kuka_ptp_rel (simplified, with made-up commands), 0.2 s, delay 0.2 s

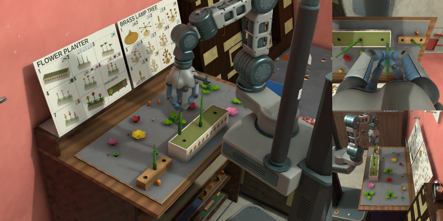R joints 14 -87 -4 121 0 63 16, 306 239 243, 0 1 -100, 54 84 1, 4, tips 0 -11 157, 10 0 157, 0 13 158, -13 0 157. Torso joints 585. Camera -588 1130 1089, 61 -56 -57, -67 -74 1

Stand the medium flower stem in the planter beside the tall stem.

PTP_REL {A1 0.20, A2 -0.03, A3 -0.22, A4 0.25, A5 0.01, A6 -0.03, A7 -0.18}
GRIP(0.0)
